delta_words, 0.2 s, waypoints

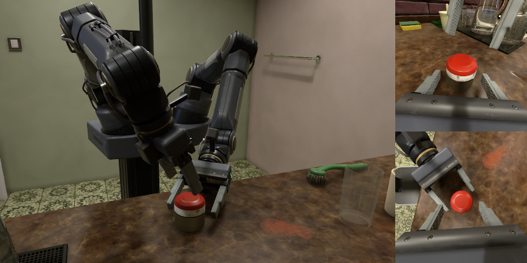R -25 246 506, 34 91 26, 61 0 -79, 74. L -5 323 534, -32 34 -89, -94 0 34, 86. Camera 352, 0 29 96, 100 -2 0

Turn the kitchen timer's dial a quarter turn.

R right 12 down 38 away 8 tipaway 0 L left 3 down 8 near 11 tipaway 0 close 40
